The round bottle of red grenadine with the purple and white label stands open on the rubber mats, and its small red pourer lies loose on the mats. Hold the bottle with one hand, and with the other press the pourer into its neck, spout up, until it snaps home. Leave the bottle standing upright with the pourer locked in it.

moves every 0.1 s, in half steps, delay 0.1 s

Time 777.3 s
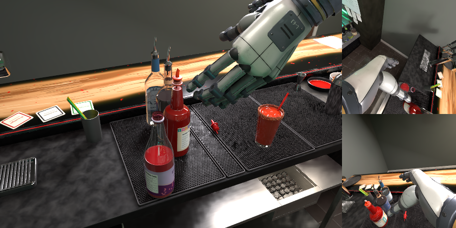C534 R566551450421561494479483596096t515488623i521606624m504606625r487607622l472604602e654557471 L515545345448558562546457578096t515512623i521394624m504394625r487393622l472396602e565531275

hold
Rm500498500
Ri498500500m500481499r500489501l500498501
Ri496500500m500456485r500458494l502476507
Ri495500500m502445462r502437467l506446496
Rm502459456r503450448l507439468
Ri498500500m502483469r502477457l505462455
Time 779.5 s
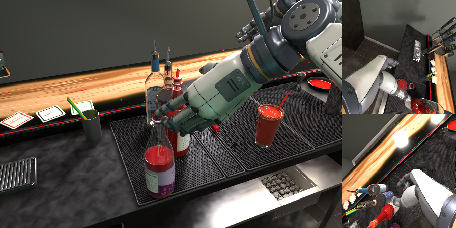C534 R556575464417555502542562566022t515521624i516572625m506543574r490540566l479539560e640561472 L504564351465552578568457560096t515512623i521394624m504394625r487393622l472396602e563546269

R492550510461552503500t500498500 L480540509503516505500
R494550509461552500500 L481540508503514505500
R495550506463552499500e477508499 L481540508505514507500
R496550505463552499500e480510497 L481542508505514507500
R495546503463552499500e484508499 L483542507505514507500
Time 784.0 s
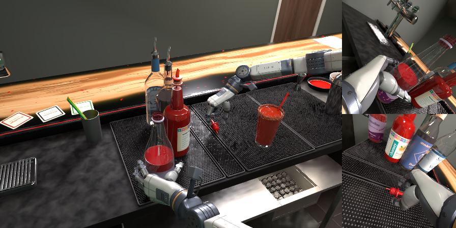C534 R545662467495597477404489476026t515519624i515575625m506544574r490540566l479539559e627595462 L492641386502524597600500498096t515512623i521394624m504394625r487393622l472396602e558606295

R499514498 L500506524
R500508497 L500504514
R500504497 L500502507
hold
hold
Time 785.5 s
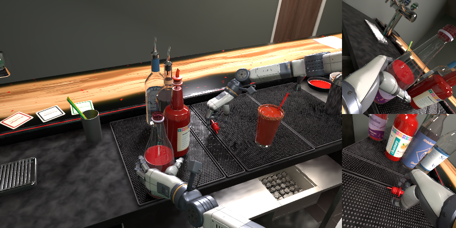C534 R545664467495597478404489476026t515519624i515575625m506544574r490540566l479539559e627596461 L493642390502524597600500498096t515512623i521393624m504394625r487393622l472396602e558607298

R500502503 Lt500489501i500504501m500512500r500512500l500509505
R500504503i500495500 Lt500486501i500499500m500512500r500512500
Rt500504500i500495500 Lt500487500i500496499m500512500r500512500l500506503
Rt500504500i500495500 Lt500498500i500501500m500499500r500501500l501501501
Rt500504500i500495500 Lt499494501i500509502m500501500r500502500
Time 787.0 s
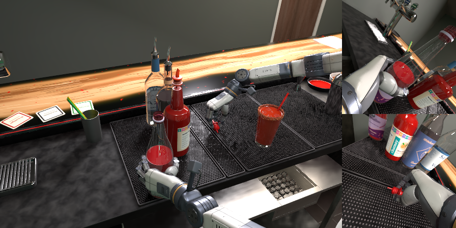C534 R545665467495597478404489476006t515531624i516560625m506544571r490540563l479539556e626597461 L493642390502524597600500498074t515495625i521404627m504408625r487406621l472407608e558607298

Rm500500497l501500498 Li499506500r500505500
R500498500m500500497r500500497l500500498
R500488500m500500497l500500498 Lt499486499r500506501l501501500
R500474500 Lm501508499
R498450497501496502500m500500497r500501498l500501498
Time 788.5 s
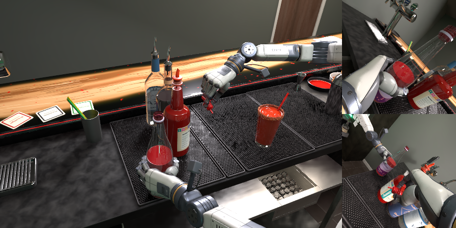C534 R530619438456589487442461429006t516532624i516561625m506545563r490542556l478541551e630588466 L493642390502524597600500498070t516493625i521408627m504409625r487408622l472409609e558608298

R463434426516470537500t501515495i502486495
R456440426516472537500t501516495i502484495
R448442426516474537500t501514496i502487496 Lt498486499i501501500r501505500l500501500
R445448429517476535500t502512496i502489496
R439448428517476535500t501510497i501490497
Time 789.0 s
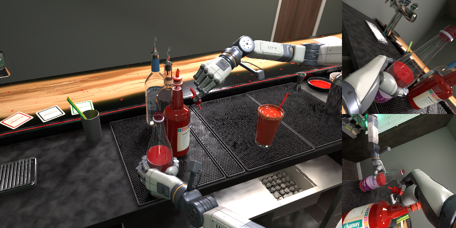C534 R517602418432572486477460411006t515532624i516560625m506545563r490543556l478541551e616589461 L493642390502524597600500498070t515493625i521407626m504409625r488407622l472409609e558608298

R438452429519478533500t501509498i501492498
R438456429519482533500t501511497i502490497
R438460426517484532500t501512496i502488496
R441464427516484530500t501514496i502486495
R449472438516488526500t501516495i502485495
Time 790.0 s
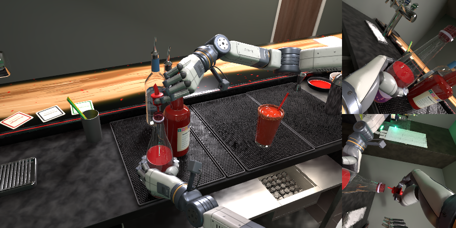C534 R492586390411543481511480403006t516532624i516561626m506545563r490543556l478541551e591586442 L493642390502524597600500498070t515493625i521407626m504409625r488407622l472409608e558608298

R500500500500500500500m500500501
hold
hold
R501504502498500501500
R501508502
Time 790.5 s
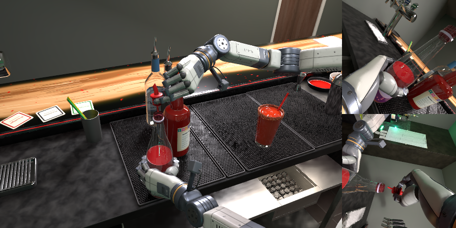C534 R492587390411542481511480403007t516531624i516561625m506545563r490543556l478541551e591587442 L493642390502524597600500498070t515493625i521407626m504409625r488407622l472409608e558608298

R500512503497502502500
R500514503495502503500
R502516503496502505500
R502516503496502505500
R500514500
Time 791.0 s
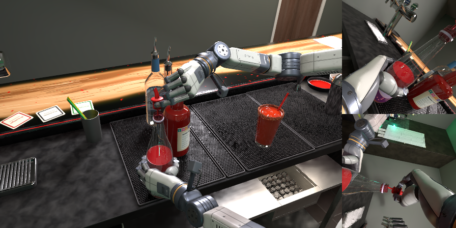C534 R492590390410538481510477403007t516531624i516561625m506545563r490543556l478541551e593591442 L493642390502524597600500498070t515493625i521407626m504409625r488407622l472409608e558608298

R499514496498500501500
R499510496
R500508497
hold
hold
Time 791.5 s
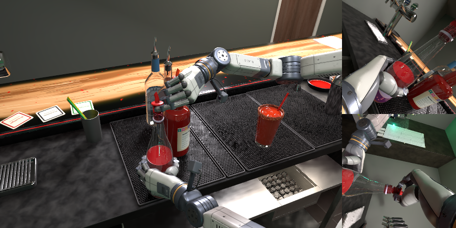C534 R492593390409538481510476403007t516531624i516561625m506545563r490543556l478541551e594593441 L493642390502524597600500498070t515493625i521407626m504409625r488407622l472409608e558608298

hold
R502502496498502501500
R504504495496504501500
R503506498
R500506500
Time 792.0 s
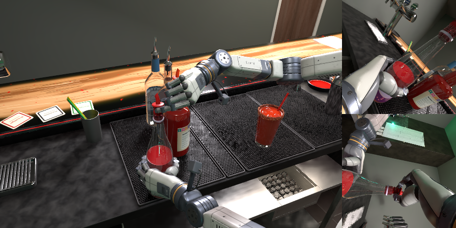C534 R493593389409537482509474404007t515531624i516560625m506545563r490543556l478541551e594594442 L493642390502524597600500498070t515493625i521407626m504409625r488407622l472409608e558608298

R500506500
R500506500
Rt501509498i501491497
Rt502511498i502490497
Rt502512497i502488496
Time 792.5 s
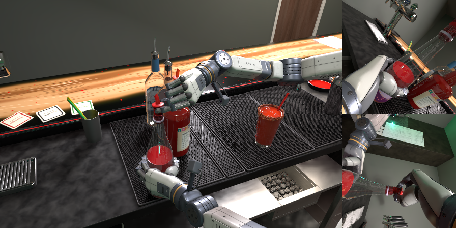C534 R493593389409537482509474404006t514532624i515561625m506545563r490543556l478541551e595594441 L493642390502524597600500498070t515493625i521407626m504409625r488407622l472409608e558608298

Rt503514496i502486495
Rt504516495i503484494m500500499
R500502503497500500500
R499500506493500500500
R499502506492500499500i502484494
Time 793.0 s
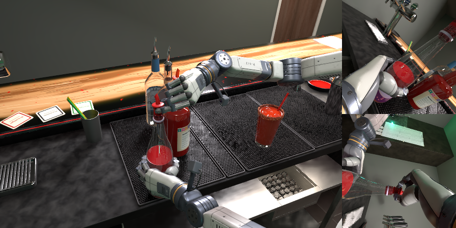C534 R493593390409536481509472404006t515532624i517561625m506545562r490543556l478541551e595595441 L493642390502524597600500498070t515493625i521407626m504409625r488407622l472409608e558608298

R500502507
R500504507
R499504506503500500500
R500504503508500501500
R500504500513500501500
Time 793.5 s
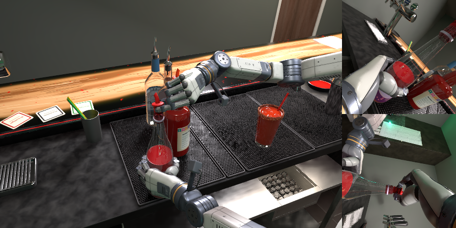C534 R493593390409536481509473404005t515533624i516561625m506545562r490543556l478541551e595595441 L493642390502524597600500498070t515493625i521407626m504409625r488407622l472409608e558608298

R500504500513500501500 Li499501500l501501501
R500504500513500501500
R500506500513500501500
R500506500513500501500
R500506500514500500500
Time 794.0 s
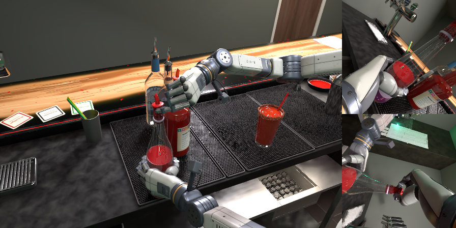C534 R493594390408537485510484402005t515533624i516561625m506545562r490543556l478541551e594592443 L493642390502524597600500498070t515493625i521407626m504409625r488407622l473409609e558608298

R500506500514500500500
R500506500514500500500 Ll500501500
R500506500513500501500
R500508500510500500500
R498506501504500499500
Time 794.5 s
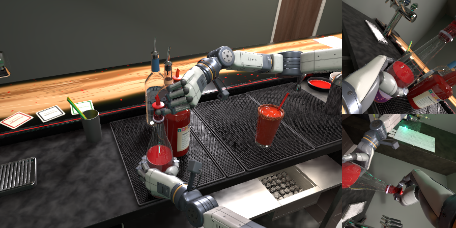C534 R493594389408537489510495401005t515533624i516561625m506545562r490543556l478541551e593588444 L493642390502524597600500498070t515493625i521407626m504409625r488407622l473410608e558608298

R500506503
hold
R500506503499500498500 Ll499501501
R500506503493500497500 Lr500505500
R498504504486500498500
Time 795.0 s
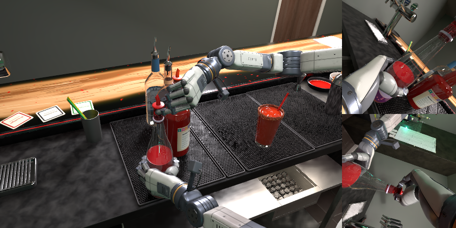C534 R493594389408537488510493401005t515533624i516561625m506545562r490543556l478541551e593589444 L493642390502524597600500498070t515493625i521407626m504409625r488407622l472409609e558608298

R499504506483500497500
R500502507486500498500 Ll501502500
R500504507492500499500
Lr500506500l500501500
Li501501500l500499500
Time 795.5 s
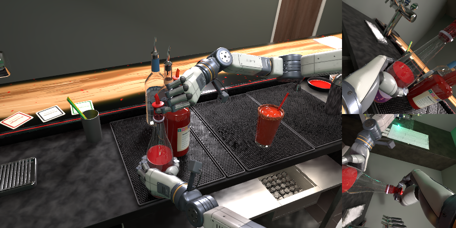C534 R493593390408537484510483402005t515533624i516561625m506545562r490543556l478541551e594592443 L493642390502524597600500498070t515493624i521407626m504409625r487407622l472410609e558608298

hold
R498506501506500501500 Ll500501500
R498506501510500500500 Ll500501500
R500506500512500499500 Ll500499500
R500506500512502499500t505515495
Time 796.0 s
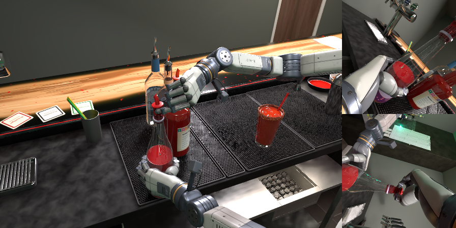C534 R493594390408537486510488401005t514533624i516561625m506545562r490543556l478541551e594590443 L493642390502524597600500498070t515493625i521408626m504409625r487408622l472409608e558608299

hold
R501506502503500500500 Lt499484499i500504500m501511500l500503501
R501506502
R501506502502500499500 L500500500
Lt498484499
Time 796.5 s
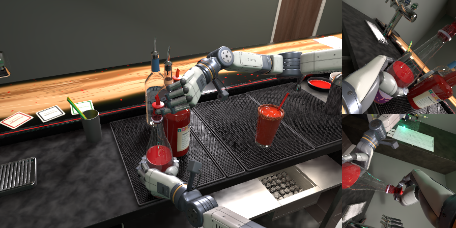C534 R493594390408537488510491401005t515533624i516561625m506545562r490543556l478541551e593589444 L493642390502524597600500498069t516493624i521409626m504409626r487408621l472410609e558607298

hold
hold
R500502500
R498496501499500498500
R496496501492500499500
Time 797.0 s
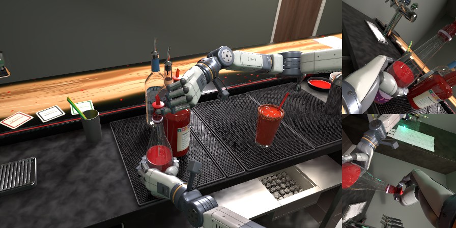C534 R493593390408538488509491401005t516533624i516561625m506545562r490543556l478541551e593589444 L493642390502524597600500498068t515493624i521409626m504410626r487408622l472410609e558607298

R493496500484500499500
R494498499482500498500t503513496i502485495
R497498500484500499500t502512497i502487496
R500498500490500500500t500507498i501492498r500501499
Rt500506498i501494498r500501500 Li499502500m500509499r501506501
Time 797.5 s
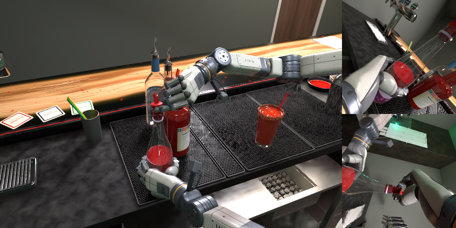C534 R492593390409537483509478403006t518531624i516560625m506545562r490543556l478541551e594592442 L493642390502524597600500498068t515493624i521409626m504410626r487408621l472410609e558607298

R499500498m500500501
Rt500507498
hold
Lt498483499i500501500r501504500
hold
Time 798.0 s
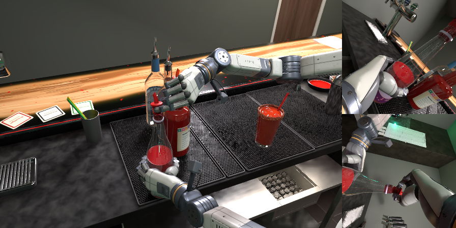C534 R492593390409537483509478403007t517531624i516561625m506545563r490543556l478541551e594592442 L493642390502524597600500498068t515493624i521410626m504410626r488409622l472410609e558608298

R501502502
hold
R501504502
R500504503
R501502504
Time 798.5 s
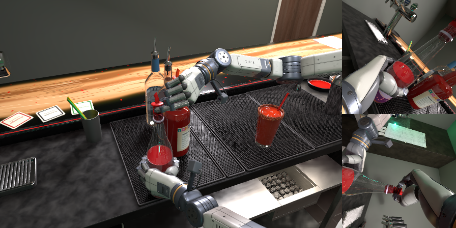C534 R492593390409537483510478403007t517531624i516561625m506545563r490543556l478541551e594593442 L493642390502524597600500498068t515493624i521409626m504410626r488408622l472410609e558607298

hold
R500504503503500500500
R498504501506500501500
R498504501507500500500t500508498i501490497
Rt500509498i501488497
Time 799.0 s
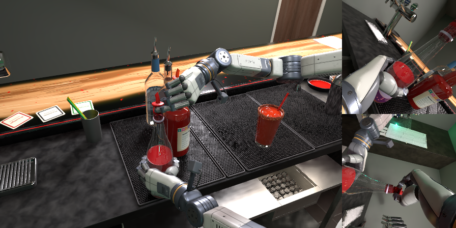C534 R492593390408537484510481402006t516532624i516562625m506545563r490543556l478541551e594592442 L493642390502524597600500498068t515493624i521409626m504410626r488408622l472410609e558607298

Rt500511497i502486496
R498504501502500499500t501512496i503485495
Rt502513496i503483494
Rt502514495i503482493
Rm500500499
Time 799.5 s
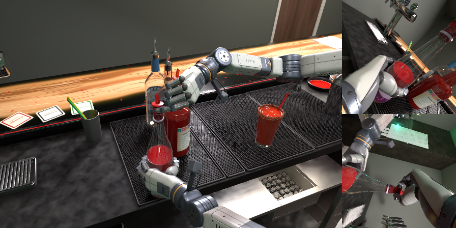C534 R492593390409537484510482402005t515533624i516561625m506545563r490543556l478541551e594592442 L493642390502524597600500498068t515493624i521409626m504410626r488408622l472410609e558607298

R500504500
hold
R501504502
R501504502
hold
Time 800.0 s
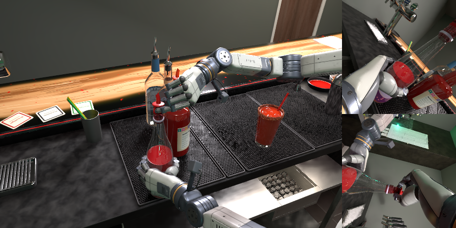C534 R493593390409537484510482402005t515532624i516561625m507545562r490543556l478541551e594592443 L493642390502524597600500498068t515493624i521409626m504410626r488408622l472410609e558607298

hold
R500504503503500500500
hold
hold
R500502503499500498500
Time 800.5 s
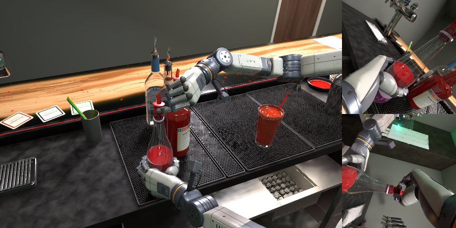C534 R493593390408537484510483402005t515532624i516561625m507545562r490543556l478541551e594592443 L493642390502524597600500498068t515493624i521409626m504410626r488408622l472410609e558607298

R498500501496502498500
R500498500494502499500
hold
R502498499497500500500t501513497i502487496
Rt501508498i501492498r500500499
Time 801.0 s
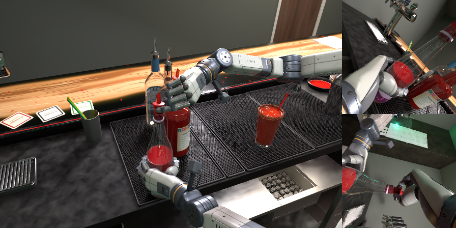C534 R493593390409537484509480402006t516532624i516560625m507545562r490543556l478541551e594592443 L493642390502524597600500498068t515493624i521409626m504410626r488408622l472410609e558607298

R502498499497498500500t501506498i501493498
Rm500500501 Lt499483499r499504500
R499500498500500500500r500500501
Ri501493498
hold
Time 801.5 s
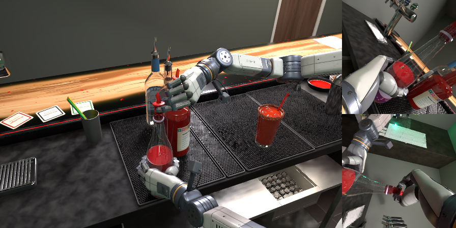C534 R493593390409537483509479403007t516531624i516561625m507545563r490543556l478541551e594592443 L493642390502524597600500498068t515493624i521409626m504410626r487408622l472410609e558607298

hold
R498500501497500500500
R497502502494500499500
R497504502494500499500
R498504501
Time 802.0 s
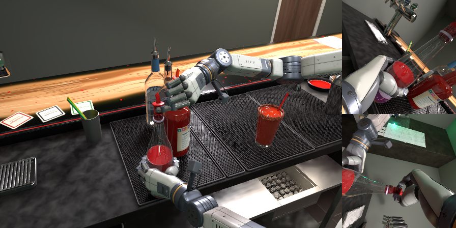C534 R493593390409537482509476403007t516531624i516561625m507545563r490543557l478541551e594593442 L493642390502524597600500498068t515493624i521409626m504410626r487408622l472410609e558607298

hold
R500504500
hold
Rt500507499i501492498
Rt501509498i502490497r500500499
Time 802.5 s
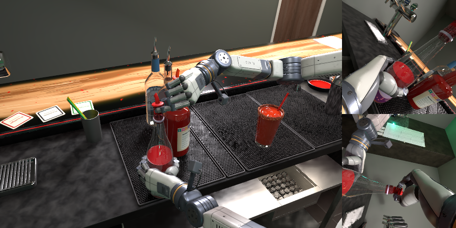C534 R493593390409537482509476403007t515531624i515561625m507545563r490543557l478541551e594593442 L493642390502524597600500498068t515493624i521409626m504410626r487408622l472410609e558607298

Rt501511497i502488496
Rt502513496i503485495
R498502501t502514496i502483494
Rt503515496i503483494 Lr501505500
R498500501
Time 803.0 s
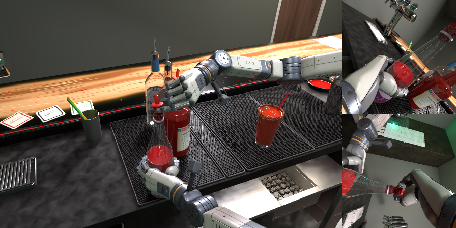C534 R493594390409537482509476403005t515533624i515561625m507545563r490543556l478541551e594593442 L493642390502524597600500498068t515493624i521409626m504410626r487408622l472410609e558608298

R498500504503500500500
hold
R498502504503500500500
R498502504503500500500
R500504503504500499500
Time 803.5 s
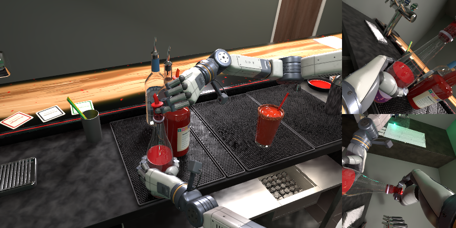C534 R492593390409537482510478403005t516533624i517561626m507545563r490543556l478541551e594593442 L493642390502524597600500498068t515493624i521409626m504410626r488408622l472410609e558608299

R498504501506500501500
R498506501
R498506501503500500500
hold
hold
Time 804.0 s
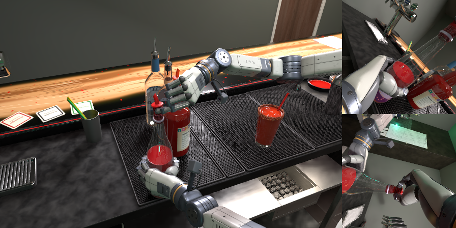C534 R492594390408537483510480402005t515533624i517561626m507545563r490543556l478541551e594592442 L493642390502524597600500498068t515493624i521409626m504410626r488408622l472410609e558608299

R500502503499502498500
R498502501496502498500
R500500500494500499500
R500500500494500499500
R500500500496500501500
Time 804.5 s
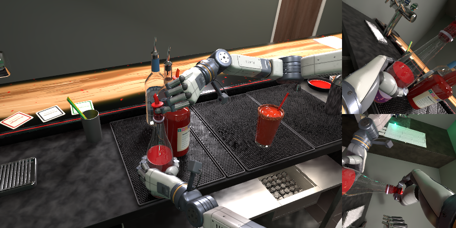C534 R493593390409537483509477403005t515533624i517561626m507545563r490543556l478541551e594593442 L493642390502524597600500498068t515493624i521409626m504410626r488408622l472410609e558608298

R500500500496500501500
hold
Rt502509497i500487496m500500499
Rt502505499i500492498
hold
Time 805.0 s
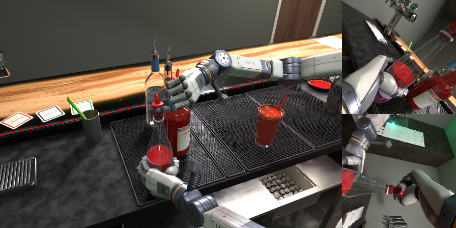C534 R493593390409536482509475404006t516532624i515561625m507545562r490543556l478541551e595594442 L493642390502524597600500498068t515493624i521409626m504410626r488408622l472410609e558608298

Rm500500501
R499500498t501507498i501493498
R500498500
hold
R498498501
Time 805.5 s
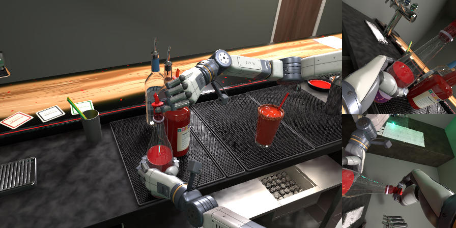C534 R493593390409537482509475404007t516531624i516561626m507545563r490543556l478541551e595594442 L493642390502524597600500498068t515493624i521409626m504410626r488408622l472410609e558608298

R497500502
R498500504
hold
hold
hold
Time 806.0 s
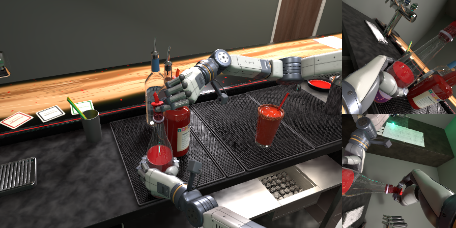C534 R492593391409536482509475404007t517531624i516561626m507545563r490543556l478541551e594593442 L493642390502524597600500498068t515493624i521409626m504410626r488408622l472410609e558607298

R500500500503500500500
R500502500507500503500
R500502500509500506500
R500502497511500505500
R500504497512500506500t499506498
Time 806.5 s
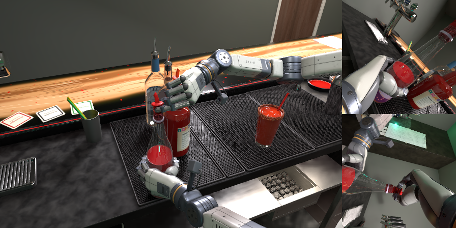C534 R493593390408535484510481402006t517532624i516561626m507545563r490543556l478541551e594593443 L493642390502524597600500498068t515493624i521409626m504410626r488408622l472410609e558607298

R502504499510500508500
R502504499512500506500
R502504499511502505500
R500504500511502505500t501508498i502490497
R502504499510500503500t500507498i501491497
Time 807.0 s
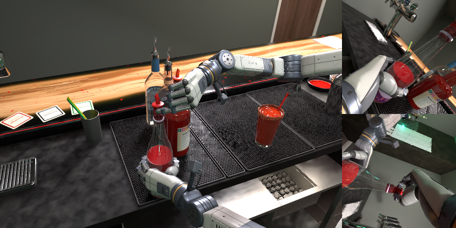C534 R493594390406531488510492401006t515532624i515561626m507545563r490543556l478541551e595592444 L493642390502524597600500498068t515493624i521409626m504410626r488408622l472410609e558608298

R500504500507500503500t501508498i502489496
R500506500504500502500t501510498i502487496
R500504500503500500500t502512497i502486495
Rt502513496i502484495
Rt503515495i503482494m500500499
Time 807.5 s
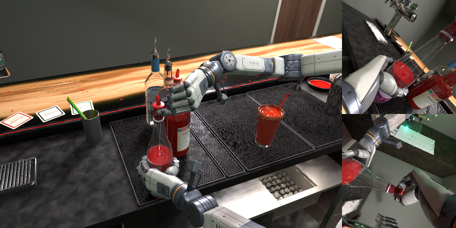C534 R493594390405529489510496401006t515533624i515561625m507545563r490543556l478541551e595591444 L493642390502524597600500498068t515493624i521409626m504410626r488408622l472410609e558608299

hold
hold
hold
R499502498
R498502497
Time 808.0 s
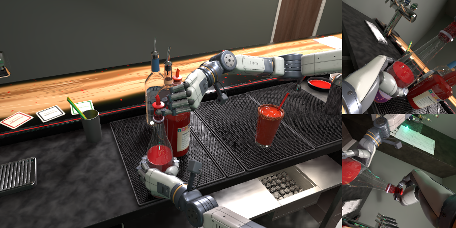C534 R493594390405530489510496401005t515533624i515561626m507545562r490543556l478541551e595591444 L493642390502524597600500498068t515493624i521409626m504410626r488408622l472410609e558608299

hold
R496502498
hold
hold
R498502497
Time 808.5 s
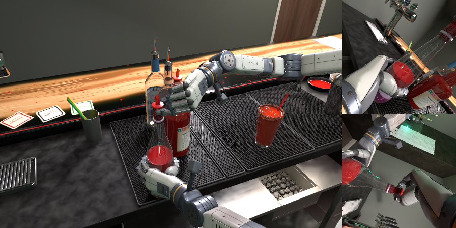C534 R492594389405530489510496401006t515532624i515560625m507545562r490543556l478541551e594591444 L493642390502524597600500498068t515493624i521409626m504410626r488408622l472410609e558607298

R498504497
R499504498
hold
hold
R499504498
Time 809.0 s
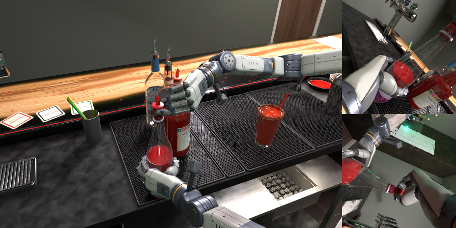C534 R492594389405529489510496401006t515532624i515560625m507545562r490543556l478541551e594591444 L493642390502524597600500498068t515493624i521409626m504410626r488408622l472410609e558607298

hold
hold
hold
R500504497
hold
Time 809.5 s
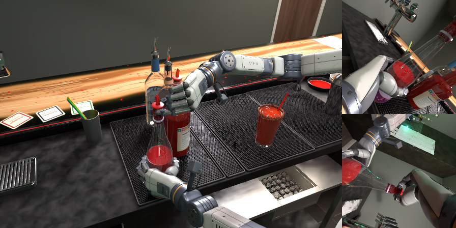C534 R493594389405529489510496401006t515532624i516560625m507545562r490543556l478541551e595591444 L493642390502524597600500498068t515493624i521409626m504410626r488408622l472410609e558607298

R500502497
hold
R499502496
hold
R502504496
